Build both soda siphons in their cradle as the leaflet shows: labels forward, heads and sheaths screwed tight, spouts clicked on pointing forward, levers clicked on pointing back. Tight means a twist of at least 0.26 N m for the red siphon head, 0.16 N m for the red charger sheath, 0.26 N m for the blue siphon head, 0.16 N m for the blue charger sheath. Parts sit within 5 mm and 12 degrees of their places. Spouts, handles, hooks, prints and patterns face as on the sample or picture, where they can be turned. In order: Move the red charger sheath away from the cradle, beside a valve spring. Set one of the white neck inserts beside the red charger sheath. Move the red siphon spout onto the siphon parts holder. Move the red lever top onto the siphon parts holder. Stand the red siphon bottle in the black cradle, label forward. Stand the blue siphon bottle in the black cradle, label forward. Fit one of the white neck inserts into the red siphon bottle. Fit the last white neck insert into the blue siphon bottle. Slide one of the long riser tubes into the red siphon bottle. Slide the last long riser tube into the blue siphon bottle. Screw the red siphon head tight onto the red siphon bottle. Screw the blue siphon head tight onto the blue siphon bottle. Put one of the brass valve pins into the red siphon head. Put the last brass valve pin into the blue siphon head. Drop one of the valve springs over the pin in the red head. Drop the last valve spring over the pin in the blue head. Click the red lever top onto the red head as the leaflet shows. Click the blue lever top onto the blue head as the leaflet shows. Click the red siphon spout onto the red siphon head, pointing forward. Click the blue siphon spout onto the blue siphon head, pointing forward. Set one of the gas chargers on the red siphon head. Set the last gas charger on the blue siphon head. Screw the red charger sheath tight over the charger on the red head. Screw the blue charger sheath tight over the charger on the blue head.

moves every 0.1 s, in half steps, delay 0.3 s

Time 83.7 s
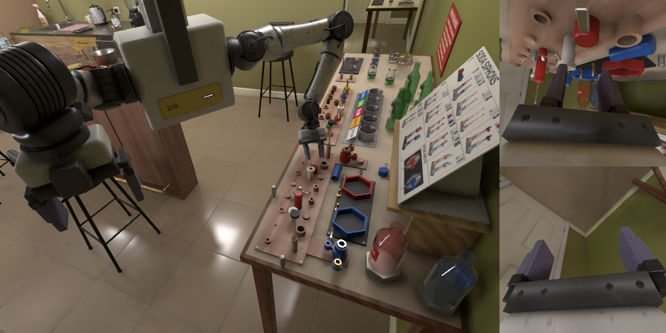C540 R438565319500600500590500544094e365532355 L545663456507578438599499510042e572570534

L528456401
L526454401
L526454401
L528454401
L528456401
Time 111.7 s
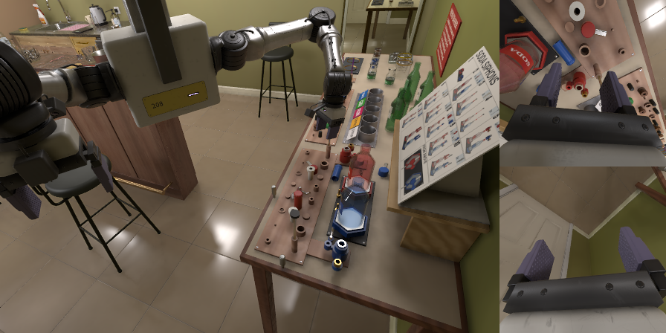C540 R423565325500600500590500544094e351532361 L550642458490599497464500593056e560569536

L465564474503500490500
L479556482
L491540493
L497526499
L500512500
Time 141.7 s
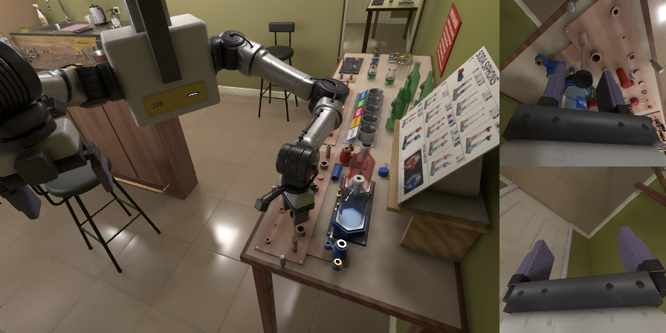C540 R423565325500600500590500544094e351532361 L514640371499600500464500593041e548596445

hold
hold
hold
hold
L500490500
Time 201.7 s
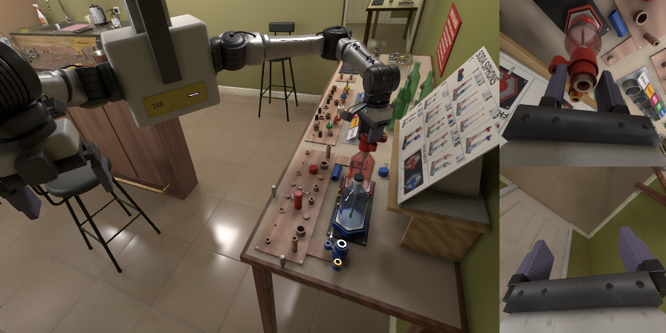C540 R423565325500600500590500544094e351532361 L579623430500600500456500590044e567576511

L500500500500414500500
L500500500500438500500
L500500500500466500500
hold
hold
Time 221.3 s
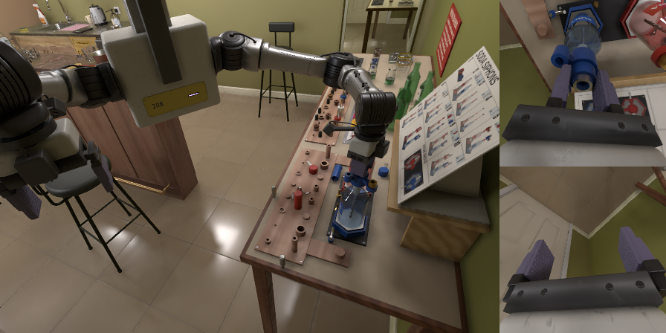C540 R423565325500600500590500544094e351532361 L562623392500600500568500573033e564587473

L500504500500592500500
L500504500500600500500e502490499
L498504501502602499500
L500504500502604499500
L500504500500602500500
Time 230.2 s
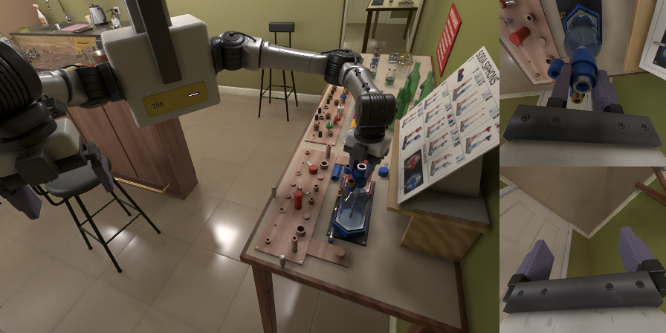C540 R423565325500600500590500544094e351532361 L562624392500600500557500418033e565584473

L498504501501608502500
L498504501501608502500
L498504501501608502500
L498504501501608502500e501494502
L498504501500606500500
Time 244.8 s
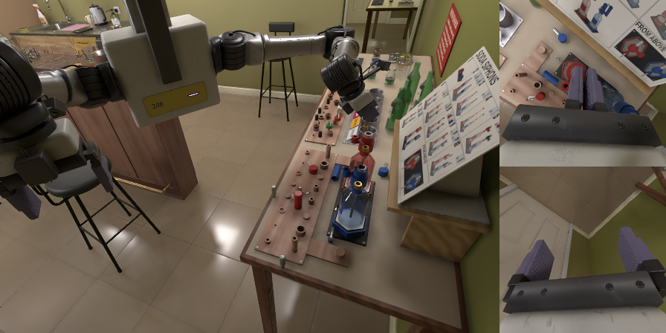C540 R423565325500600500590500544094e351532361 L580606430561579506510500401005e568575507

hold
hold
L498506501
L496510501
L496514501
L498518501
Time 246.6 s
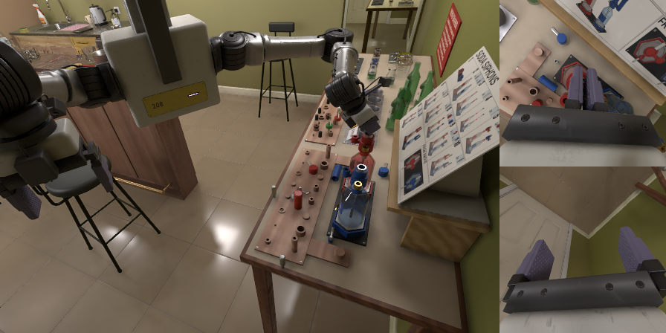C540 R423565325500600500590500544094e351532361 L582617431561579506510500401005e568577508

L500500500
hold
L497494499
L496484499
L489470498500500500514
L476456494500502500500
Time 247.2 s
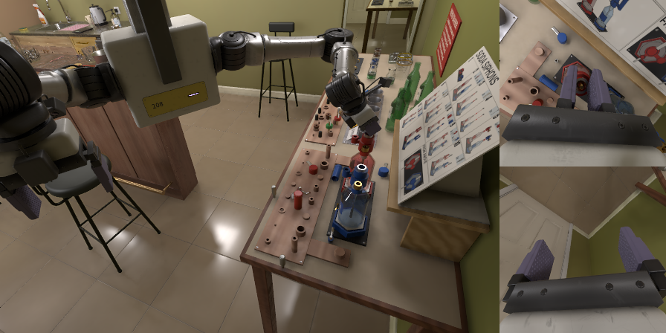C540 R423565325500600500590500544094e351532361 L582618431561579507510500401018e568577508

L460460485498512501500
L444476474496522499500
L435506468494534500500e501500491
L434544464491544499500e500508500
L444574469490550495500e497518510
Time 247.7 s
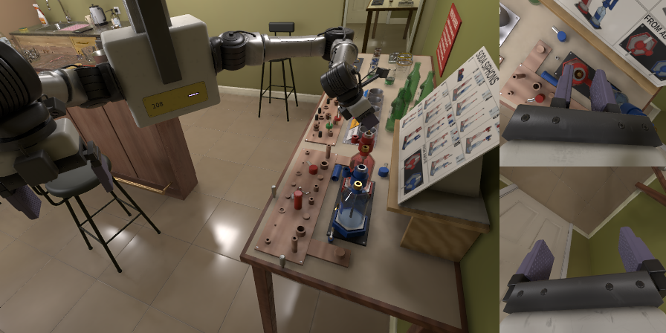C540 R423565325500600500590500544094e351532361 L575609428561579502504499400032e568576506

L456594473490550491500
L467602478489548487500
L472606480488546485500
L473606484489544483500
L473606484489542481500
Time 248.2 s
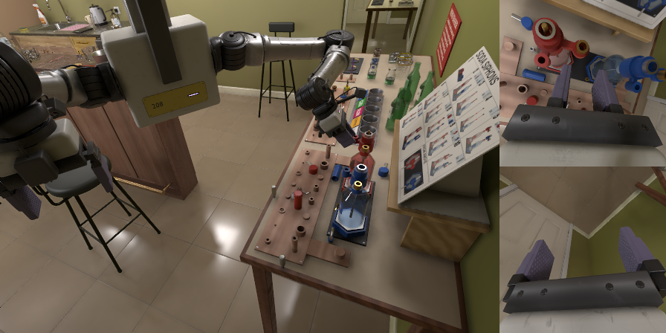C540 R423565325500600500590500544094e351532361 L560625420559575470463493407032e567582507

L473604484487540477500
L476598485489536476500
L483586483492530477500e490544478
L496570476494522483500e490538474
L506550475494512489500e494528477
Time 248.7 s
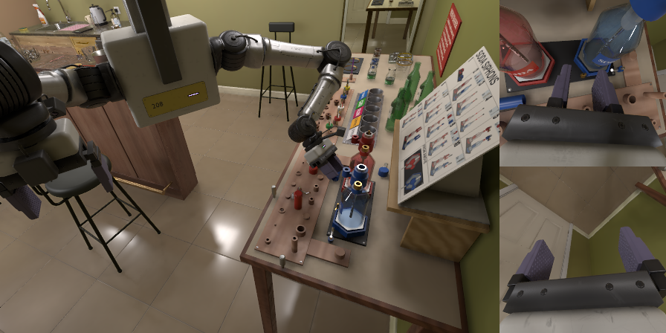C540 R423565325500600500590500544094e351532361 L553653415554559440429494430032e565594507

L510530481
L509514488499502498500
L504504494
hold
hold
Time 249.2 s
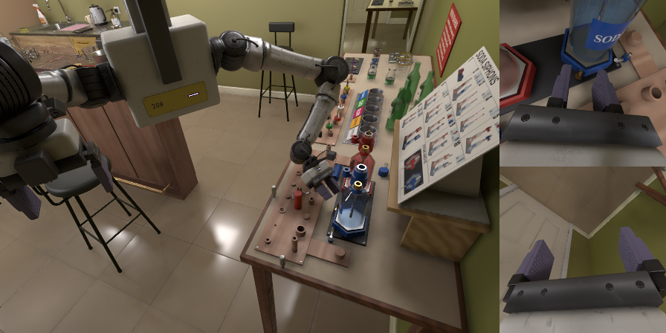C540 R423565325500600500590500544094e351532361 L552668410551550430420500441032e563600501

L505504496
L509508490
L514510484
L515512482
L514512484
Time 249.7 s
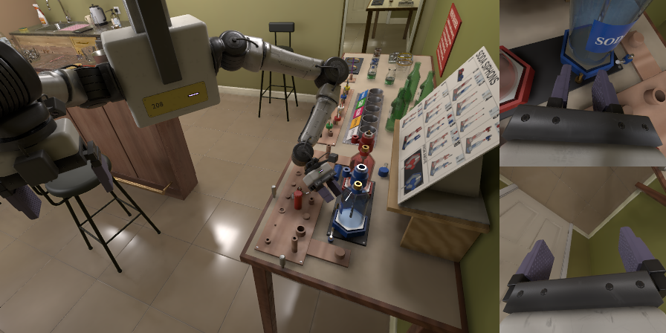C540 R423565325500600500590500544094e351532361 L554669408551550430419500441032e563601500

L509508488
L504504494
hold
hold
L500500500500500500474
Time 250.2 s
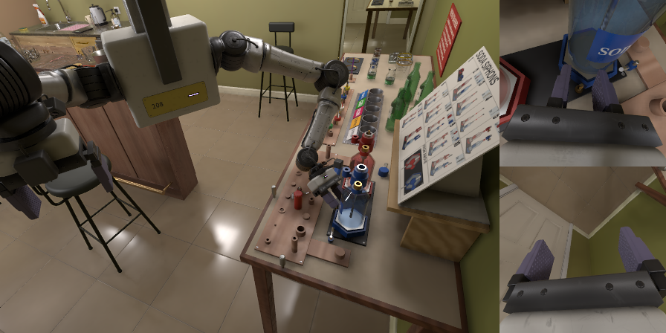C540 R423565325500600500590500544094e351532361 L556671405551550430419500441032e563602498

hold
hold
hold
hold
hold
hold
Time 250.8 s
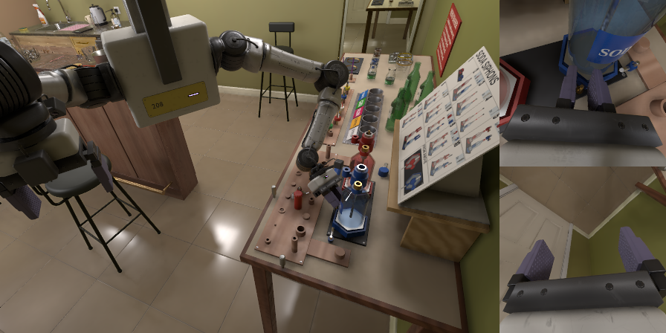C540 R423565325500600500590500544094e351532361 L557671405551550430419500441010e563602498

hold
L500490500
L500478500
L500462500
L500448500
L499434503
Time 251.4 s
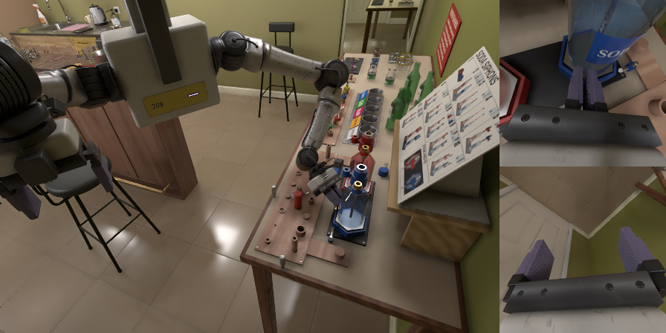C540 R423565325500600500590500544094e351532361 L556670405551550430419500441005e563602498

L496424506
L491414510
L484404514
L483398517
L483398517
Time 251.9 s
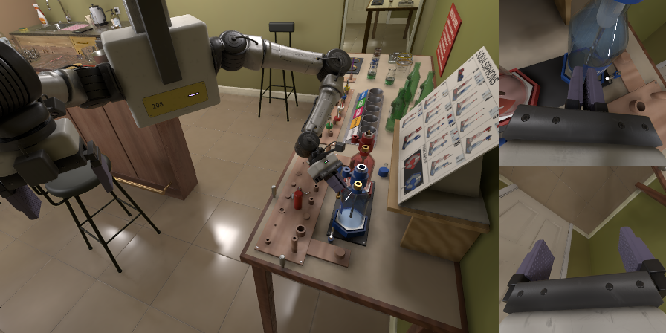C540 R423565325500600500590500544094e351532361 L556653406551550430419500441005e565595502

L487396511
L492396503e505454515
L505400485e504462501
L517408466
L533430443
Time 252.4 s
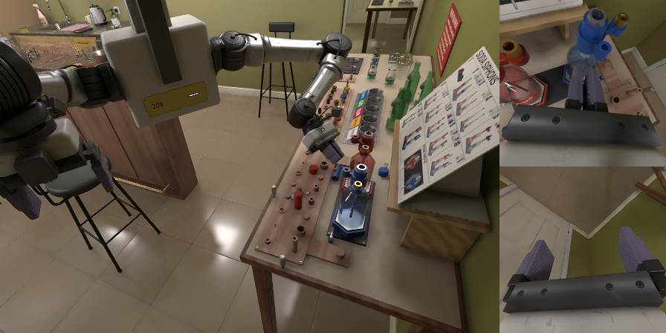C540 R423565325500600500590500544094e351532361 L551622409551550430419500441005e567581511

L544452429
L545474430
L537492444
L522508467
L510516486
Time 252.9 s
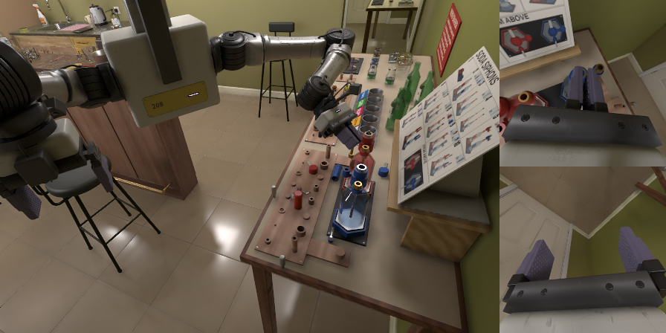C540 R423565325500600500590500544094e351532361 L560605395551550430419500441005e568577502

L503514497
hold
hold
hold
L498504501502500499500
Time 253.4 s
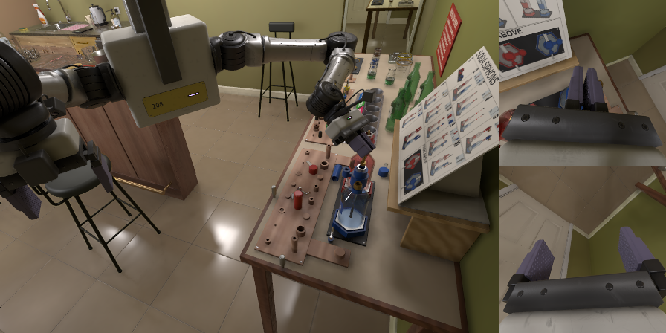C540 R423565325500600500590500544094e351532361 L563607390551550430419500441005e568578499

L498508501
L498514501
L498518501
L500526500
L500532500
L498528501
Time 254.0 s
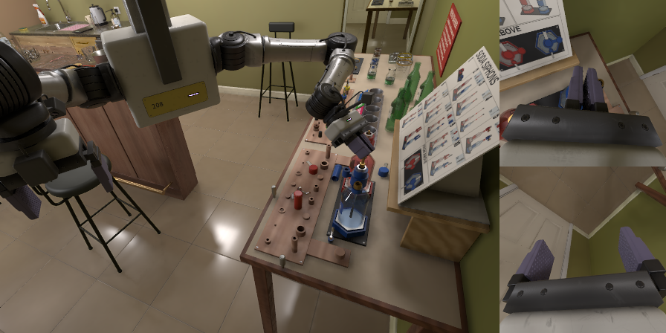C540 R423565325500600500590500544094e351532361 L563610390551551431419501441005e568579498

L500518500
L500510500
hold
hold
L500500500500500500513
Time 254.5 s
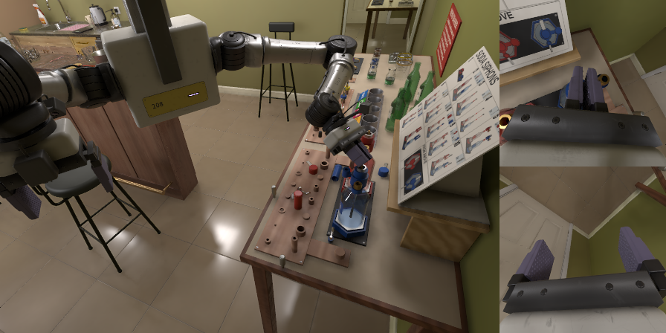C540 R423565325500600500590500544094e351532361 L563616390551550431419501441005e568582498

hold
hold
hold
hold
hold
L499494503
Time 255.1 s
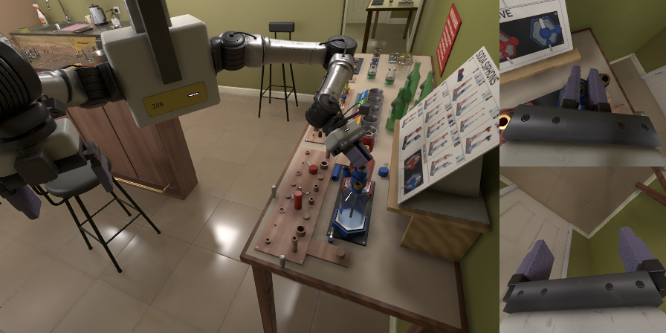C540 R423565325500600500590500544094e351532361 L563616390551550431419501441018e568582498

L496486506
L492474513500498500521
L488460526499496504500
L496462536498490518500
L509478543497482533500
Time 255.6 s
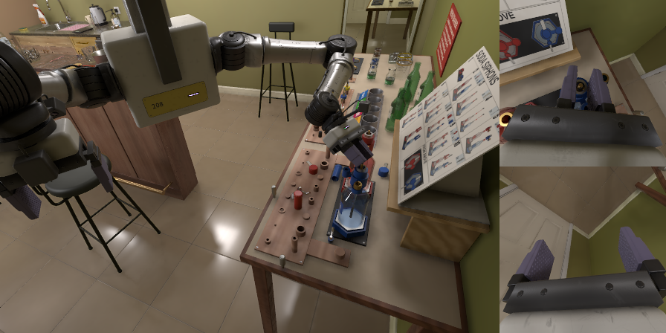C540 R423565325500600500590500544094e351532361 L562613392552550431420501441018e568581499

L520494550496472546500
L529502557496464555500
L533506562498458558500
L534506564497454556500
L534504564500450553500
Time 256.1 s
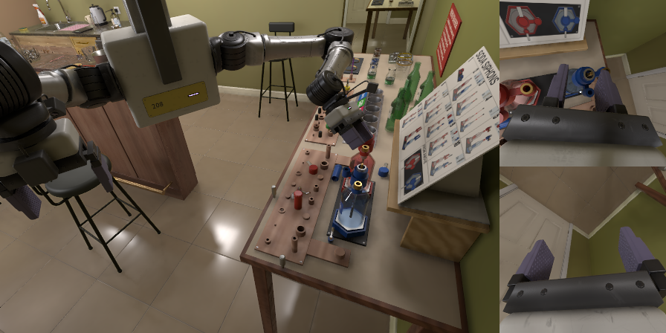C540 R423565325500600500590500544094e351532361 L564608403547563438434478428039e568577508

L532504565502448552500
L531504563503446550500
L532504565506444547500
L532502565509442543500
L531502563511440541500
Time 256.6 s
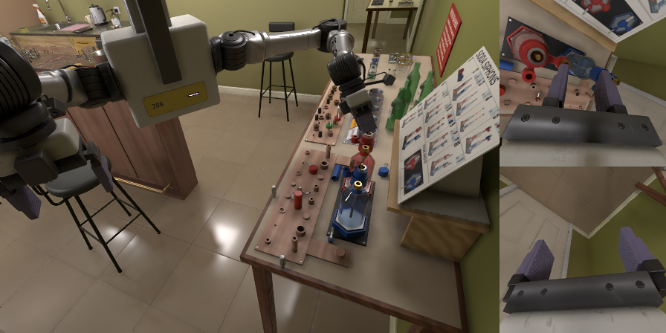C540 R423565325500600500590500544094e351532361 L573609420533583456491456411039e566572521

L531502563514438538500
L532502565515438535500
L532512565518436532500
L532526565520436527500
L527552556520446520500
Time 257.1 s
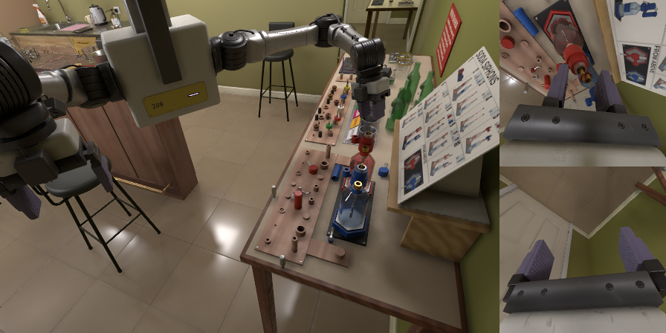C540 R423565325500600500590500544094e351532361 L582610438516596479555474421039e564570528

L519580542516458515500
L511602526510474509500
L505610513505488502500
L500612506503496501500
L498612501
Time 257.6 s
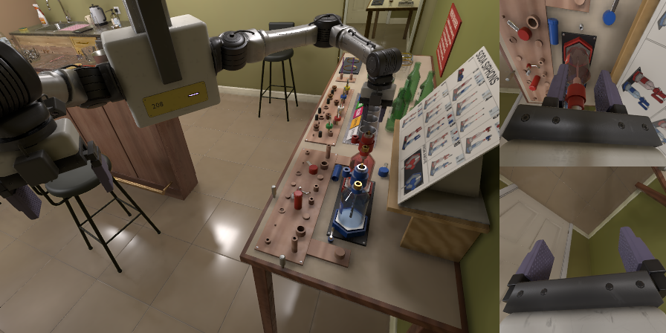C540 R423565325500600500590500544094e351532361 L589627453500600499590500457039e563571530

L500610500e509520473
L500608500
L502596499
L498586501
L498564501
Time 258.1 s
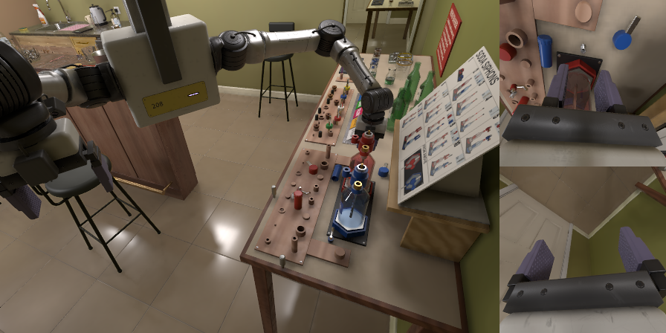C540 R423565325500600500590500544094e351532361 L589654454499600501591501459039e564576525

L500542500
L502522499
L500508500
hold
hold
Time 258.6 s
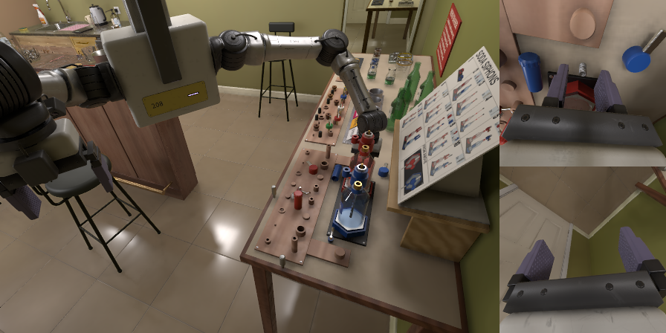C540 R423565325500600500590500544094e351532361 L589673454499600501591501459039e565583518

hold
L502506499
L504514499499500498500
L504522499
L502528499
L500526500
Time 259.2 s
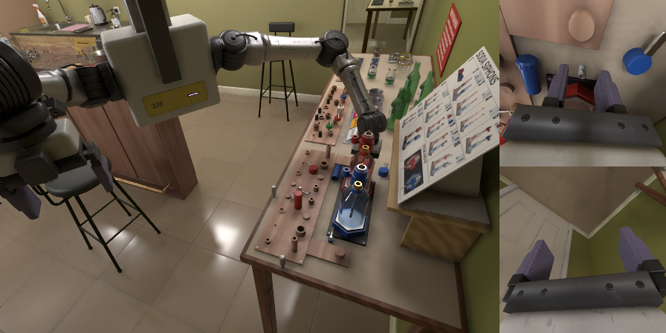C540 R423565325500600500590500544094e351532361 L590675453500600500591500459039e565583517

L500518500
hold
L501502502
L500500500500500500471
hold
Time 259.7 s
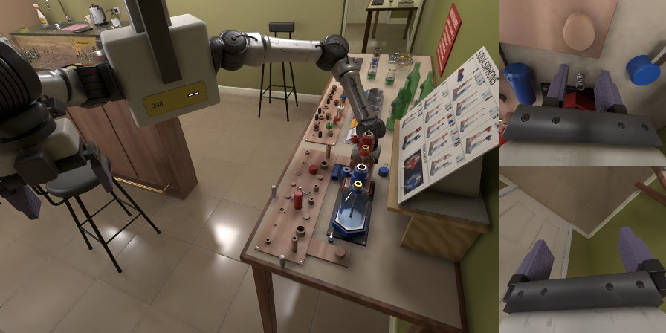C540 R423565325500600500590500544094e351532361 L590680453500600500591500459039e566586515

hold
L500500500
hold
hold
hold
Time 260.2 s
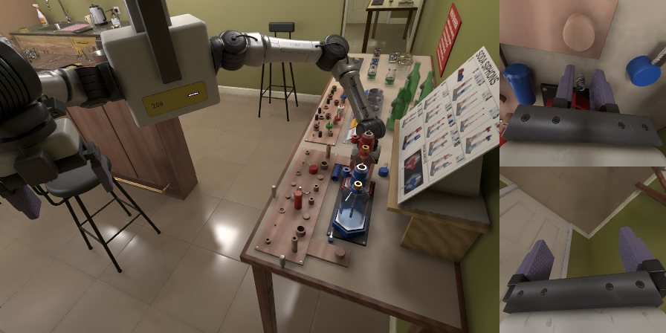C540 R423565325500600500590500544094e351532361 L590680453500600500591500459016e566586515

hold
L500490500
L500478500
L500458500
L499440498
L499418496
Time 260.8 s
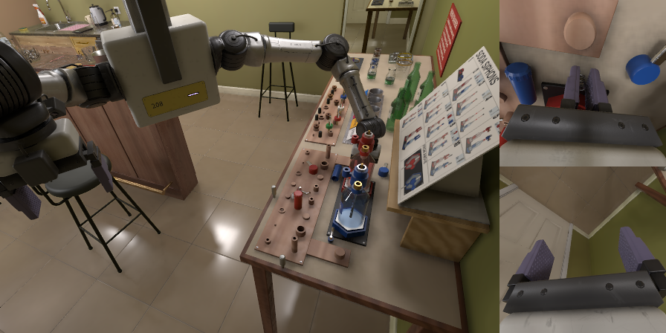C540 R423565325500600500590500544094e351532361 L590679453500600500591500459012e566586515

L497404492
L497398492
L497396492
L495396491
L495396491
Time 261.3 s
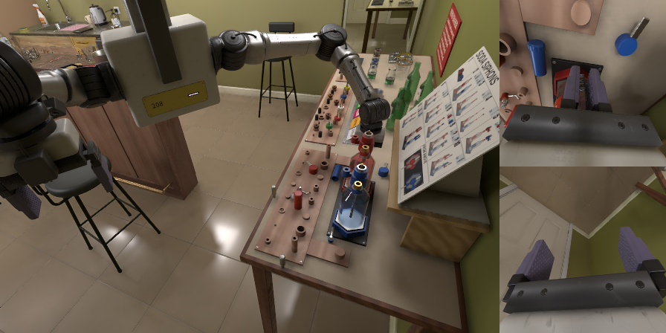C540 R423565325500600500590500544094e351532361 L589658452500600500591500459012e565579522

L497396491
L497396491
L493398486
L491402480
L487418469
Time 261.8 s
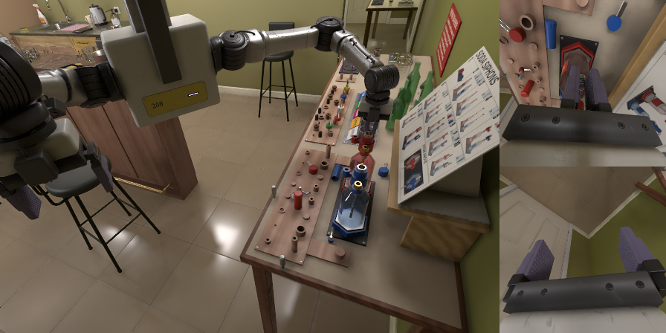C540 R423565325500600500590500544094e351532361 L588629450500600500591500459012e564572527

L482438462
Re500502500 L481466460e510496464
L481488460
L481506458
L479520459
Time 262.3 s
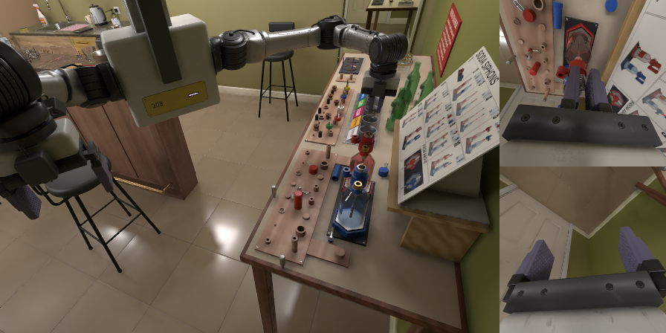C540 R423565325500600500590500544094e351532361 L584607442500600500591500459012e566570521

L485524471
L493522488
L499514496
hold
hold
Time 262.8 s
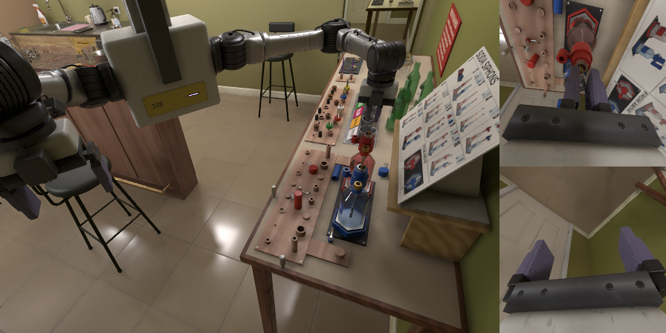C540 R423565325500600500590500544094e351532361 L580610434500600500591500459012e567571514

hold
L501504502
L501510502
L501516502
L501520502
L500526500
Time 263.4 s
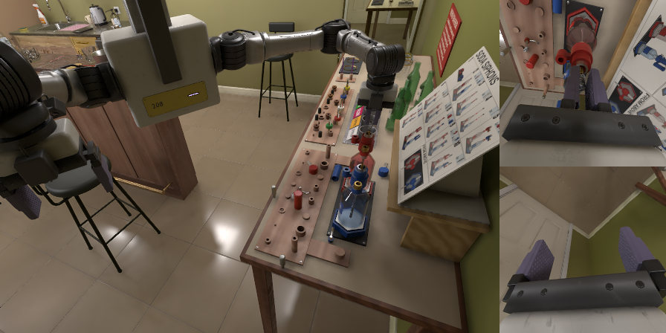C540 R423565325500600500590500544094e351532361 L580612433500600500591500459012e567572514

L500530500
L500526500
L500516500
hold
L500502500
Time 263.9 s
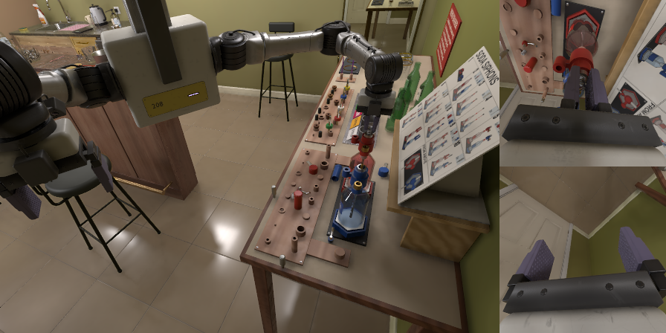C540 R423565325500600500590500544094e351532361 L580618434500600500591500459012e567573514

hold
hold
L500500500500498500513
hold
hold
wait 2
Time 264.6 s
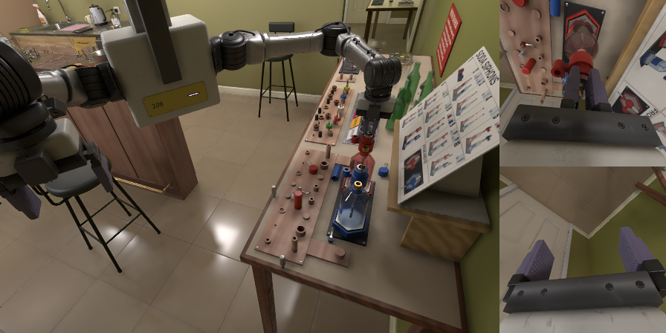C540 R423565325500600500590500544094e351532361 L580620434500600500592500460012e567574514

hold
L500496500
L500486500
L497470499498500501514
L491454499
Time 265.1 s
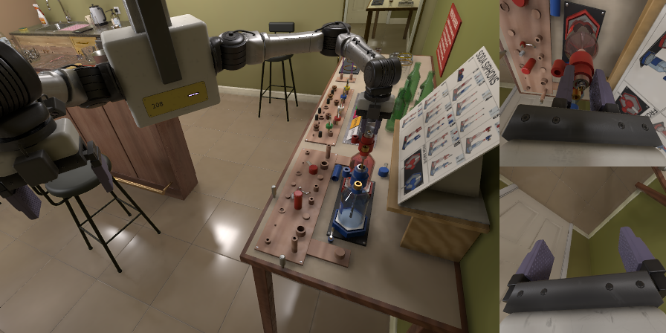C540 R423565325500600500590500544094e351532361 L580620434500600500592500460025e567574514

L473456495500498500500
L444474493502496499500
L423504487501492502500
L414536486501490502500
L417560488500490500500e502512489
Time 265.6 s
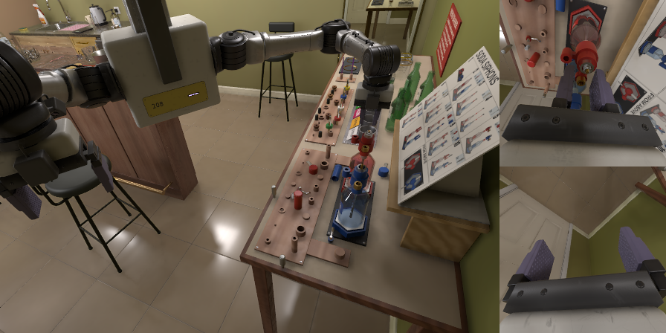C540 R423565325500600500590500544094e351532361 L576611433500600500592500461030e567572514

L422572490500492500500e502512482
L426578491500492500500
L430580489500490500500
L432582488501490502500
L433584490501490502500
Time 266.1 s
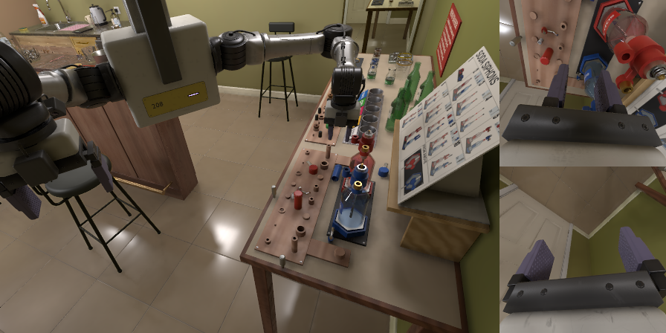C540 R423565325500600500590500544094e351532361 L552626430500600500595500469039e568576509

L433582490498490501500
L433582490498492501500
L433580490500492500500
L435580490500492500500
L446576492500492500500e489540457
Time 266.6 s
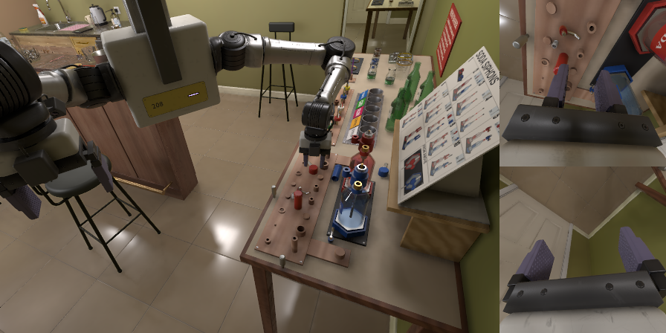C540 R423565325500600500590500544094e351532361 L533649427500600500598500478039e567586499

L462568495500494500500e488536468
L480554497e489530481
L491538499
L498520501
L500508500
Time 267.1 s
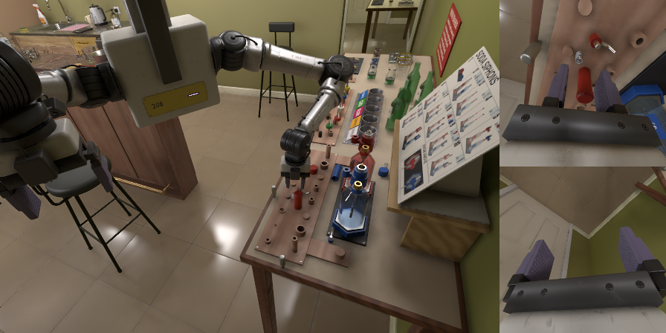C540 R423565325500600500590500544094e351532361 L521667425500600500599500484039e565596490

hold
hold
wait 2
L500506500
L500514500
L499524503
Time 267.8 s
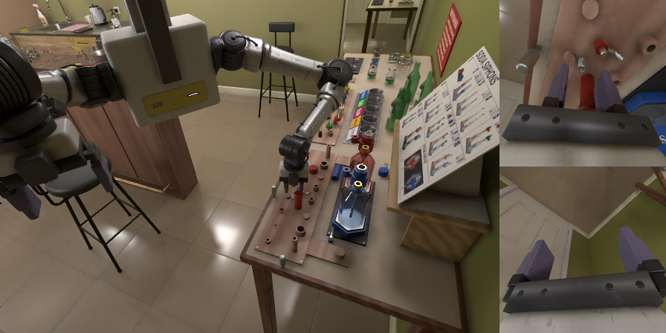C540 R423565325500600500590500544094e351532361 L520671425500600500599500484039e563599489

L499528503
L500524500
L500518500
L500510500
hold
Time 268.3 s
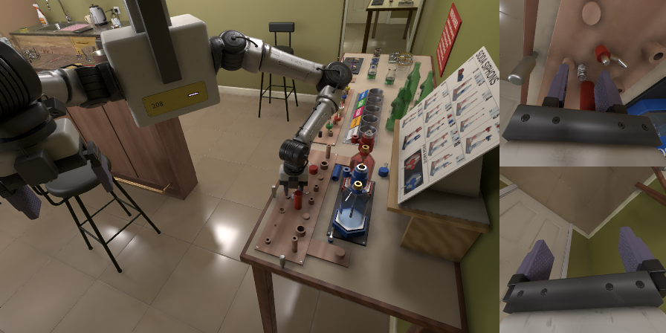C540 R423565325500600500590500544094e351532361 L520677425500600500599500484039e563601489

hold
L500500500500500500471
hold
hold
hold
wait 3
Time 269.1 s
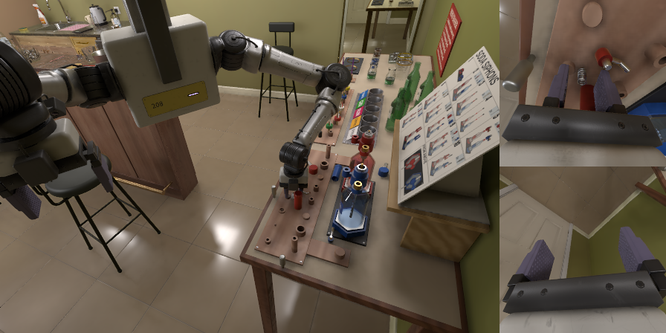C540 R423565325500600500590500544094e351532361 L520678425500600500599500484029e562602488

hold
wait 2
L500490500
L500476500
L501456502
L499436503
